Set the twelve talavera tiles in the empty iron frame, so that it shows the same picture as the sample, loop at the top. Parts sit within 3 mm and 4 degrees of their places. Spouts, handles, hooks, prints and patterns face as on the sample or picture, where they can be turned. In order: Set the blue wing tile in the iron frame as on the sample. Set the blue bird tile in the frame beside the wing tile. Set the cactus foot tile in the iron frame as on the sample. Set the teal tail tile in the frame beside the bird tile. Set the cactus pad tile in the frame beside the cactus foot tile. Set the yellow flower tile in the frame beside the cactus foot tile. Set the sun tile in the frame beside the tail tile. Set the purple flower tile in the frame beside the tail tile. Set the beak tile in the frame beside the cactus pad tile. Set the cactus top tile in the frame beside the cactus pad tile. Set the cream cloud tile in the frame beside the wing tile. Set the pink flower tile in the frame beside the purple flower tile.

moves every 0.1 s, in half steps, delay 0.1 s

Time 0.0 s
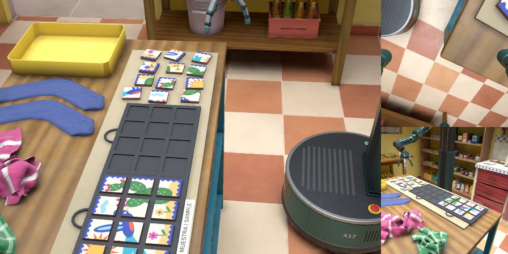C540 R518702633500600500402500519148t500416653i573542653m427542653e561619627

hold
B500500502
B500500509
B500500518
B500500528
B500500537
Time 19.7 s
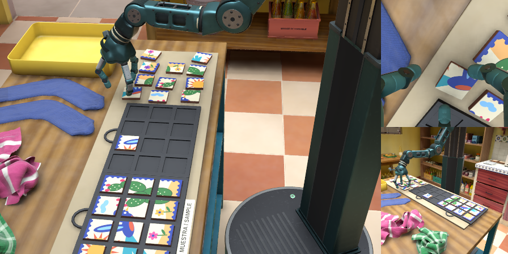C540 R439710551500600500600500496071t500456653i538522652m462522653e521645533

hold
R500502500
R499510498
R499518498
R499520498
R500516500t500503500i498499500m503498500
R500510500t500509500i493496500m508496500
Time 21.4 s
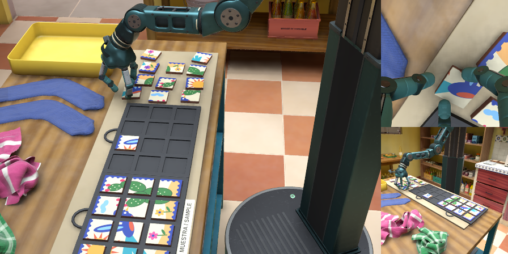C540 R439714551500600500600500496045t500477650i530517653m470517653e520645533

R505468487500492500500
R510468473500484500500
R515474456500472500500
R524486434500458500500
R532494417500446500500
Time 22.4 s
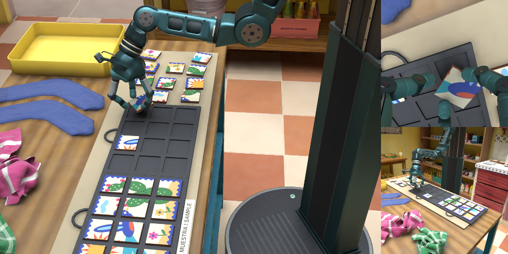C540 R451705520500600501579500561045t500477650i530517653m470517653e531651525

R537502399497434499500
R536506402500436500500
R532508412500444500500
R526512428497456499500
R518512448497466499500
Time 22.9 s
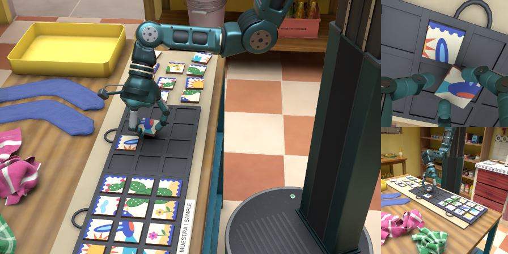C540 R461707493499600501531500595045t500477650i530517653m470517653e532651518

R513512465499478498500
R507508481500488500500
R503502492
hold
R500500500499500498500
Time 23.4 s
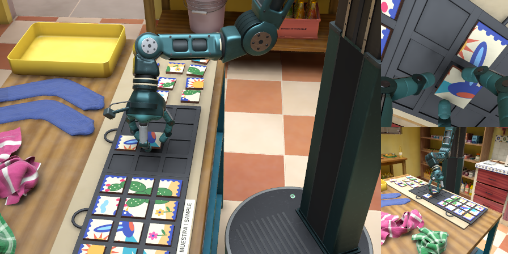C540 R464709484499600500512500599045t500477650i530517653m470517653e531651515

hold
hold
R501508502495500503500
R502516504491498504500
R502518504
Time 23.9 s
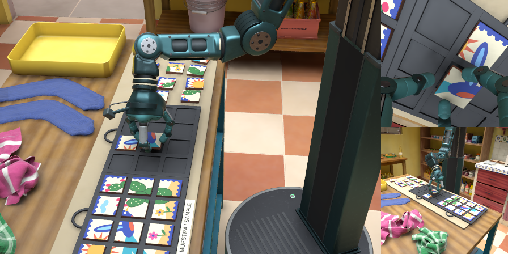C540 R464710484499600498512502599045t500477650i530517653m470517653e531651516

R501512502497500499500
R500508500
R498504501
R500504500t500496501i491495497m509495497
Rt500489503i499499499m501499499
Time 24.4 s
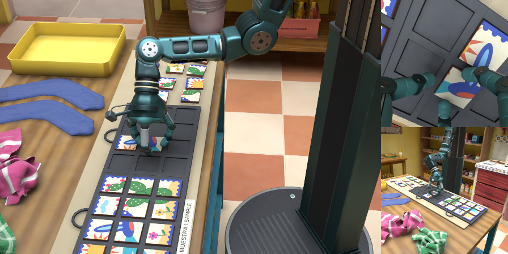C540 R464713485499600495511505599045t500477650i530517653m470517653e531651516

Rt500484502i504502499m495503499
R500500500i505503500
Rt500493500m494503500
Rm498501500
Rt500497500i503502500m497502500
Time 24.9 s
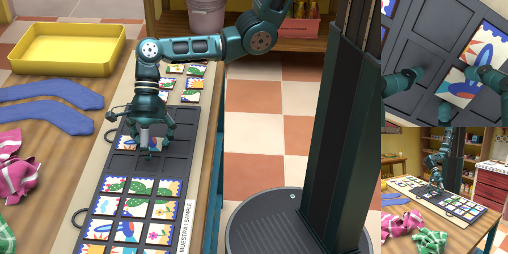C540 R464713485499600495511505599063t500460652i534520653m466520652e531651516

R500492500504500500500t500497501
R500484500510500498500
R498478505508502498500
R498472514502508499500
R495472533500518500500
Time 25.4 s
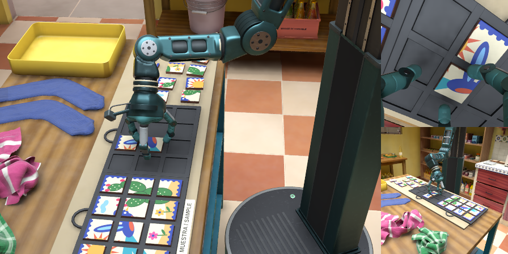C540 R464710485500600500512500599070t500457653i537522653m463521652e531651516

R491478553500528500500
R486488575500540500500
R481494592500550500500
R479498602500554500500
R478500605502558499500
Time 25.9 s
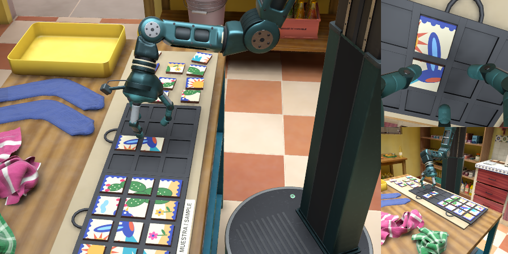C540 R461705501500600499541501591070t500457653i537522653m463521652e534652521

R479502607502558499500
R479500607500558500500
R479500607501558502500
R479500607503558501500
R479500607502558499500
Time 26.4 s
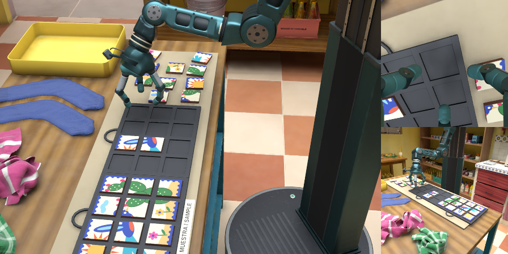C540 R455705530500600499583501556070t500457653i537522653m463521652e534652528

R479500607502556499500
R479504602503554501500
R481510592503550501500
R484516576500542500500
R487516559500532500500
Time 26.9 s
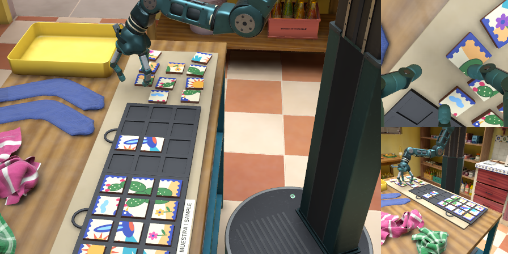C540 R450707558500600499600500508070t500457653i537522653m463521652e529649536

R492514539503522501500
R496510524503514501500
R499506512
hold
hold
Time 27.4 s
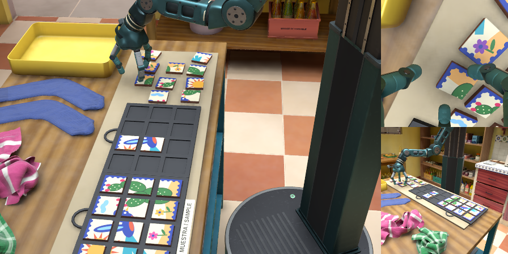C540 R448710568500600500599500488070t500457653i537522653m463521652e525646539

hold
R500508500
R500518500500502500500
R498520501
R500516500t500504500i497499500m502499500
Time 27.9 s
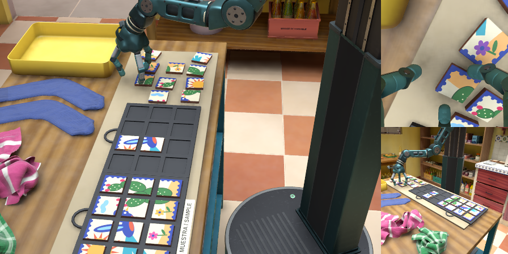C540 R448713568500600500599500488070t500457653i537522653m463521652e525646539

R500510500t500509500i493496500m507496500
R501506502t500513500i489494500m510494500
Rt500506500i491495500m509495500
R500502500t500505500i495497500m504498500
Rt500503499i497498499
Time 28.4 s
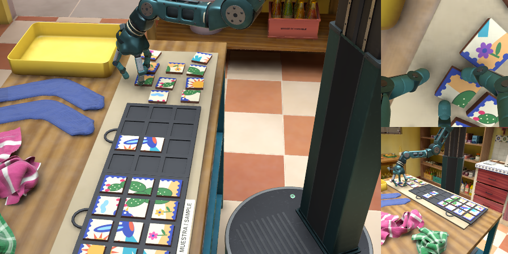C540 R448714569500600500599500488051t500468653i530517653m470518653e524646540

Rt500506498i493496497m507496497
R500500500t500508497i488493496m511493496
R500494500i487493496m512493496
R500486500
R499474498501496502500
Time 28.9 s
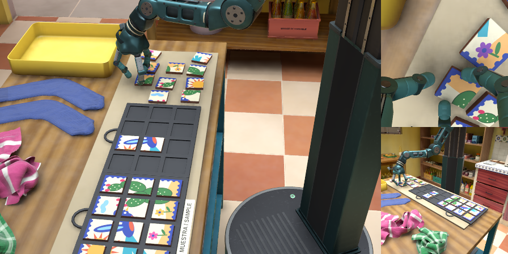C540 R447714569500600500599500488045t500477650i530517653m470518653e525646540

R501466497501490502500
R501466497501480502500
R500470496503470503500i488493495
R501478493504454505500
R503488492505436506500
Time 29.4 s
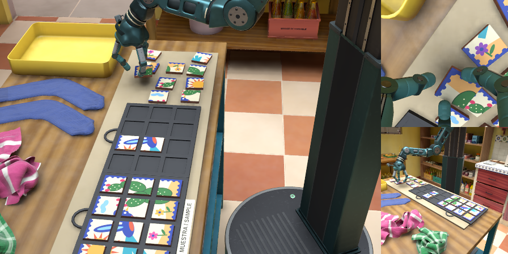C540 R447706568497600502600503506045t500478650i530517653m469518653e526647539

R504494489508420507500
R502494486512410508500
R501494482516406506500
R500494480518406505500
R498494477518406505500
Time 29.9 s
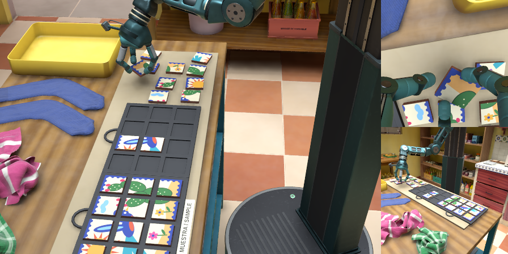C540 R448704564488599507566503575045t500478650i530517653m469518653e525646542

R497494475520406504500
R496494473523406502500
R495494474526408503500
R494492472527410505500
R494492472528408507500
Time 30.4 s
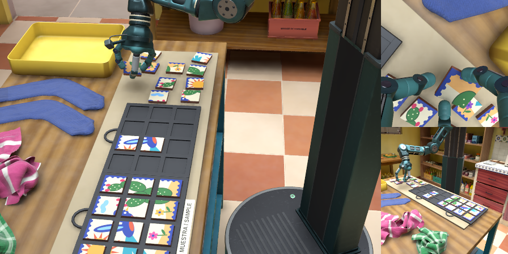C540 R447702557475596512485484598045t500478650i530517653m469518653e519643542

R495492474532408507500
R494494477534410506500
R494494478534412506500
R495494480536412506500
R502496481536412501500
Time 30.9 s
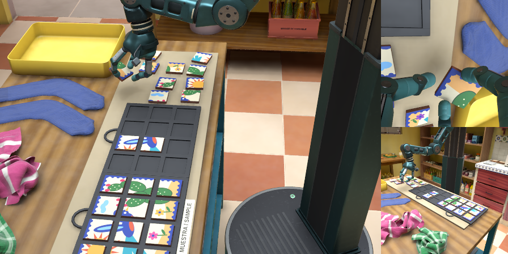C540 R445700551458590512422458545045t500478650i530517653m469518653e518643535

R512498479536412497500
R524500476534412489500
R538504473535412481500
R554508469530412475500
R569510464528414470500
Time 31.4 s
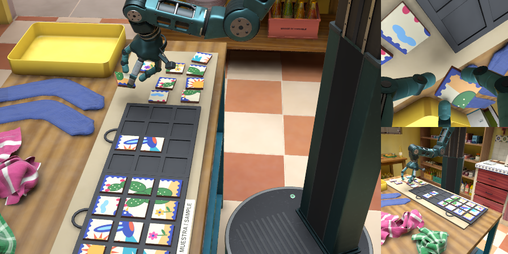C540 R451701544460591505416465459045t500478650i530517653m469518653e524648527

R582512458522418468500
R590514456517422466500
R589516459513430465500
R584520461508438470500
R569522468502450477500
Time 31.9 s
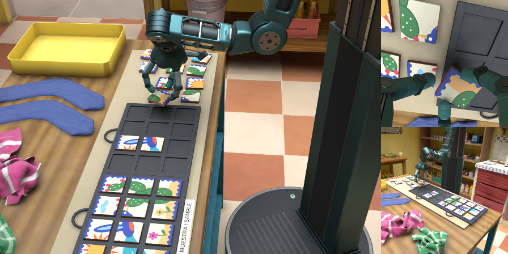C540 R475704533487599501460496408045t500478650i530517653m469518653e539654521

R553520477501462482500
R536516488499474489500
R523512492499482494500
R513506494500490496500
hold
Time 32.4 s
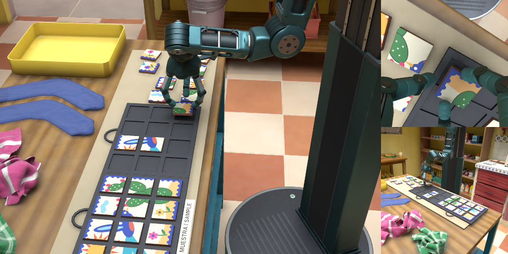C540 R486709529499600500488500401045t500478650i530517653m469518653e549656520

hold
hold
R502510499503502501500
R502518499507504501500
R502520499
R500514500
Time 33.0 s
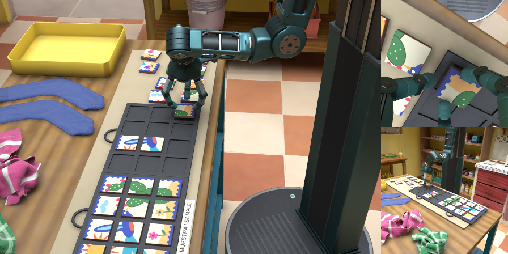C540 R487711528500600503487503401045t500478650i530517653m469518653e550656520

R500508500
R500504500i488493496
R500502500t500496501i492495497m508495497
R500502500t500488502i500500499m501499499
Rt500483503i505503500m496502500
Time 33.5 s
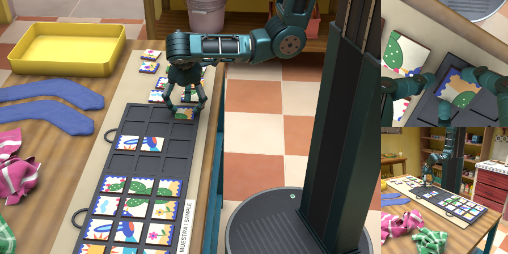C540 R487713528500600504487503401045t500477650i530517653m469518653e550656520

Ri506503500m495503500
Ri506503500
Rt500498500i502501500m498501500
R500498500t500498499i502501500m499501500
R500492500497500499500t500496499i503502500m497502500
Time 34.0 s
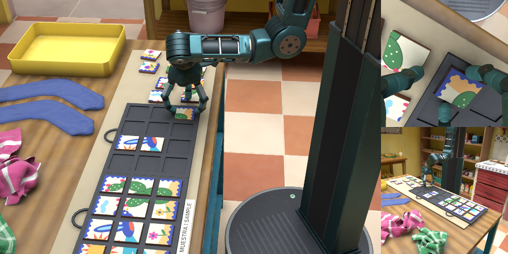C540 R487713528499600504487503401064t500460653i535520652m465520653e550656520

R501486502493500499500t500497500
R501478506493502499500i502501500m498501500
R502472514497506499500
R502472532500510500500
R505476553500516500500
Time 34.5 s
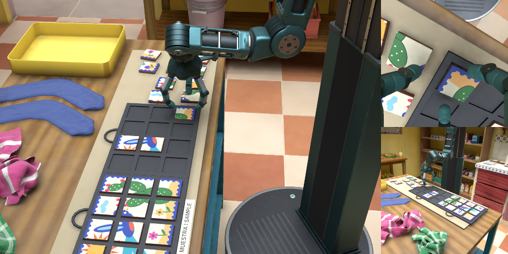C540 R487709530500600500485500401070t500457653i538522652m462522652e550656520

R506486574500522500500
R509494591500528500500
R509500601500532500500
R509500606502534499500
R509500606502534499500
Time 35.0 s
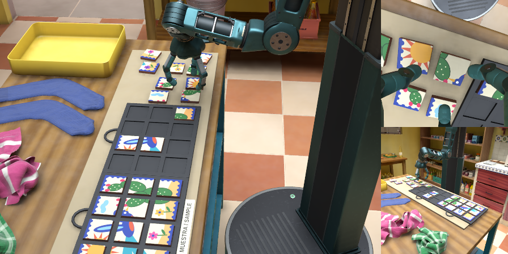C540 R489706551500600499463499407070t500457653i538522652m462522652e547656525

R509500606502534499500
R508500609502532499500
R508500609502532499500
R509506600503532501500
R507510591503530501500
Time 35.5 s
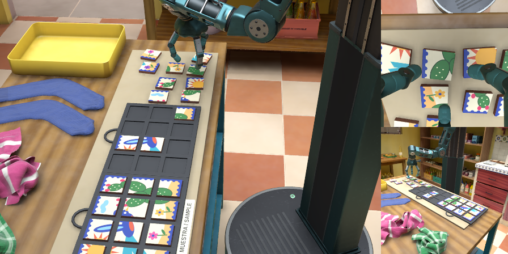C540 R491706580500600499436499423070t500457653i538522652m462522652e538652536

R507514576502524499500
R505516559502518499500
R504514538502512499500
R502510523500508500500
R501504511
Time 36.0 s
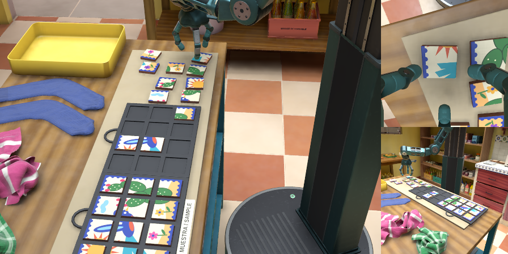C540 R493709598500600500422500438070t500457653i538522652m462522652e531647547

hold
hold
hold
R502510499
R502520499
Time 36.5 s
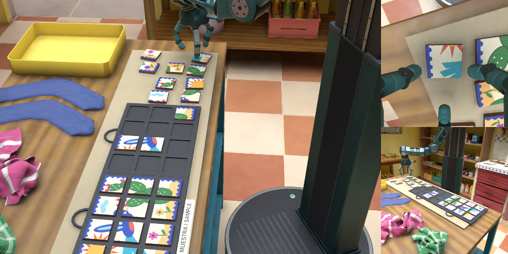C540 R493710600500600499421500439070t500457653i538522652m462522652e530646548

R502522499
R500516500t500503500i498499500m502499500
R500510500t500509500i493496500m507496500
R500506500503498501500t500512500i490494500m510494500
Rt500507500i490494500m510494500
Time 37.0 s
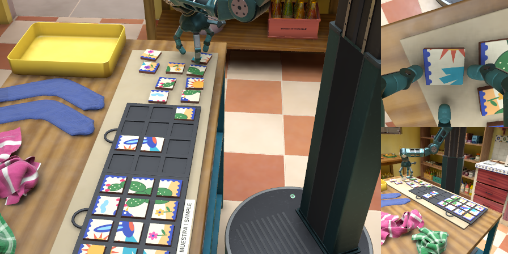C540 R493715600500600499421500439065t500460653i536521652m465520653e530646549

R500500500500500500500t500502500i496498500m504497500
R500502500t500500499i495497500m503498500
R500502500t500503499i497498499m502499499
R500500500t500507498i493496498m506496498
R500494500t500510497i488493496m510494496
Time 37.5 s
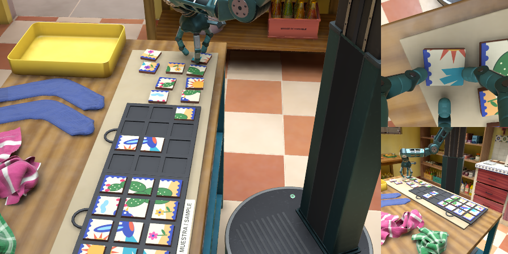C540 R493715600500600500421500438050t500465652i530518653m474515652e530646548

R500486500t500510498i488493496m509495497
R497474497501502502500
R492466493503506503500t500509497
R483464486504510505500
R471466480507516510500
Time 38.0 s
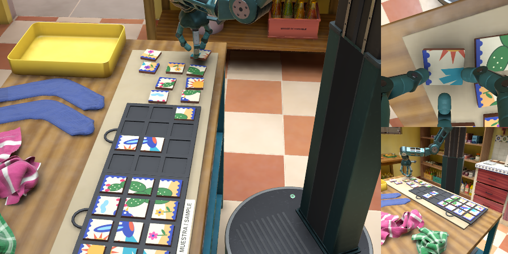C540 R493710599499600501420500440040t500468653i529517653m484509649e531647547

R453474469508526518500
R438482456509536524500
R425484447508544532500
R420486440504548538500
R419486438498552543500
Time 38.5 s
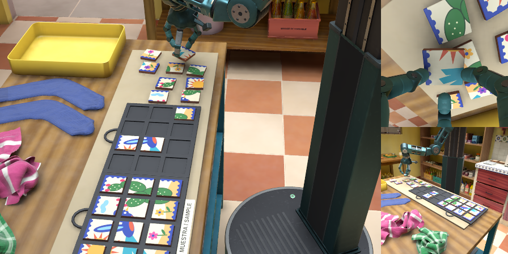C540 R478703590482598512408487464040t500467652i529517653m484509649e529647543

R421488435492554545500
R427490428483558543500
R436492419474562539500
R454494409465566529500
R470498402456568520500
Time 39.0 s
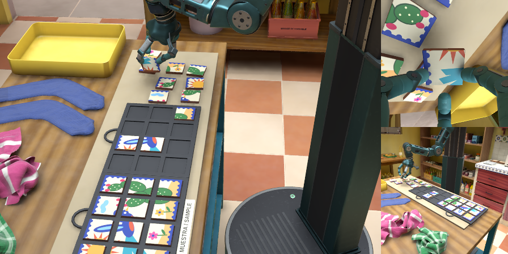C540 R457700571455587520414452517040t500467652i529517653m484509649e528648537

R488502398454566510500
R503506397456560500500
R511508396457556493500
R514508397457554489500
R517508398463552486500
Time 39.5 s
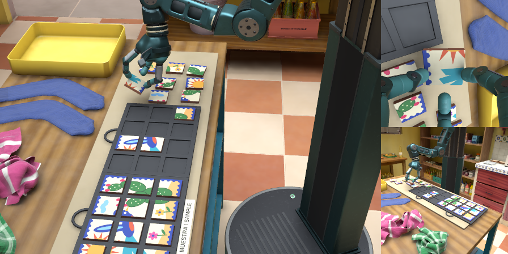C540 R455701543460591513446465577040t500467652i529517653m484509649e531650531

R518508397467552486500
R518508397471552485500
R519506399475552483500
R520506396479550483500
R520508396482550484500
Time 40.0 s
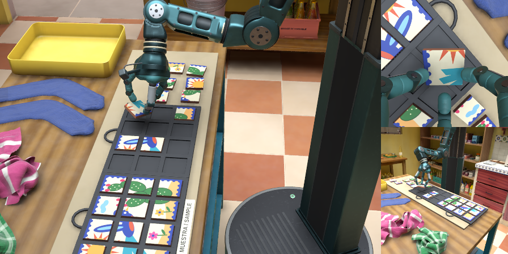C540 R460703515477597501488496599040t500468652i529517653m484509649e536653525

R519506399486550484500
R519506399489552485500
R519510403493550485500
R518514410496546486500
R514516425499540487500
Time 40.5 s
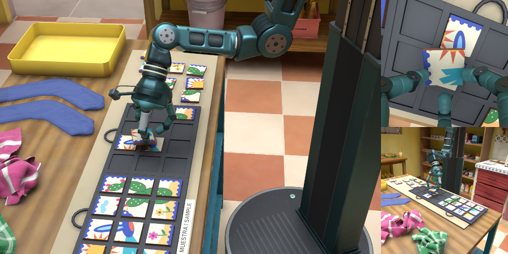C540 R466705487491600498534505594040t500468652i529517653m484509649e541654517

R512516444500534491500
R507514462501526493500
R505510478500516496500
R504504489
R503502497500502500500
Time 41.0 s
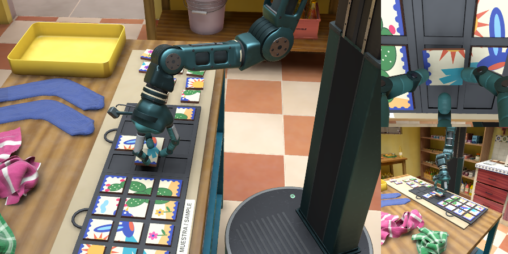C540 R468709473500600500559500580040t500468652i529517653m484509649e540654512

hold
hold
R495508503499500494500
R492516502499502489500
R494516501498502492500
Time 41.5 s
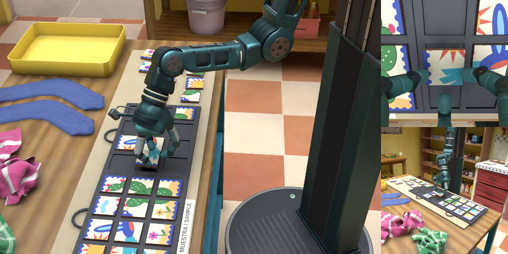C540 R468710473501600500560499580040t500468652i529517653m484509649e539653512

R498514501
R500508500
R500504500
Rt500505498i492496497m495503501
R500502500t500498500i500500499m487507503
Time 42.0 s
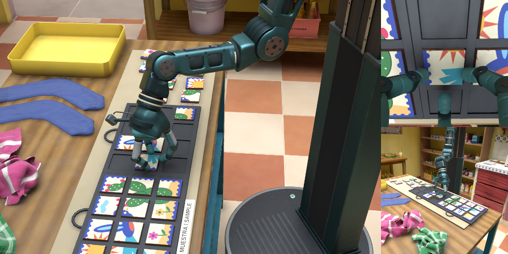C540 R468713473505600499561498579040t500468652i529517653m484509649e537652511

Rt500493501i505503500m483510504
R500502500t500492500i506504500m486508502
Rt500492501m492505501
Rt500496500
R500498500t500498500i502501500m497502500
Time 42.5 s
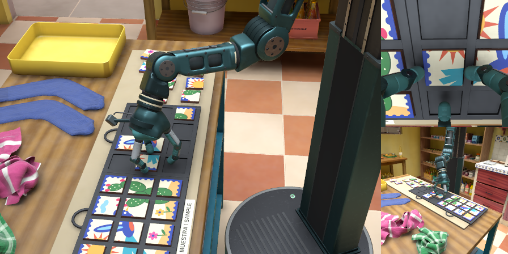C540 R468713473505600499561498579063t500460652i535520652m466519652e537652512

R500492500501500506500t500498500i503502500m496502500
R501486502502500510500t500498500
R505478506502500508500
R508472516
R509472533
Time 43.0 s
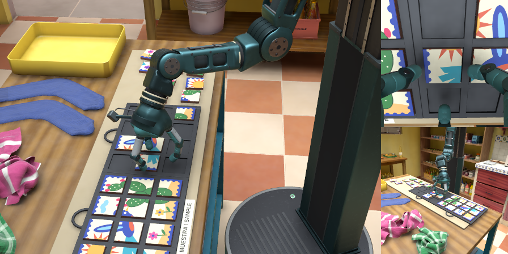C540 R468710473500600500561500579070t500457653i538522652m462522652e540653512

R515478551
R522488571499502498500
R528496589499504498500
R531498600500504500500
R533500604502504499500
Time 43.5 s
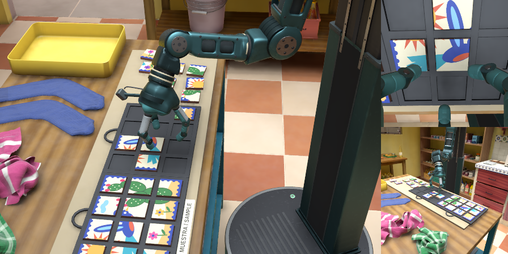C540 R473706489500600499562501578071t500456653i538522652m462522652e548656518

R533502606502504499500
R531502605502504499500
R531500605502504499500
R531500605502504499500
R533500606502504499500
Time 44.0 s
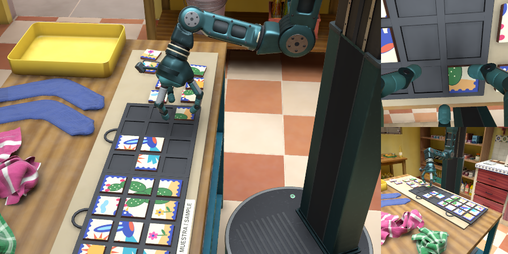C540 R481705517500600499565501576071t500456653i538522652m462522652e558657523

R531500605502504499500
R531500605502504499500
R531502605502504499500
R532500607502504499500
R531502605
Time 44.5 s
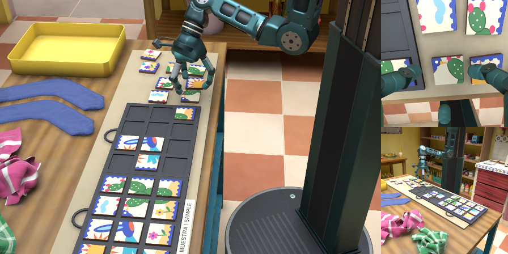C540 R490706546499600499568501574071t500456653i538522652m462522652e558657525

R529506601501504497500
R528510593
R523514578502502499500
R517516560502502499500
R511514539
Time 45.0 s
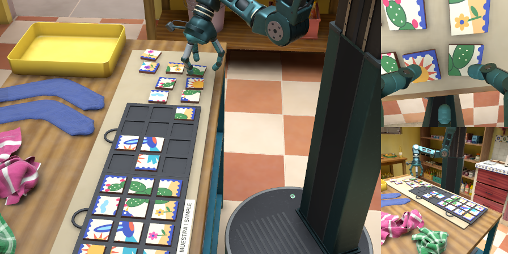C540 R498708571499600499570501572071t500456653i538522652m462522652e553656534

R506510523
R503506512
hold
hold
hold
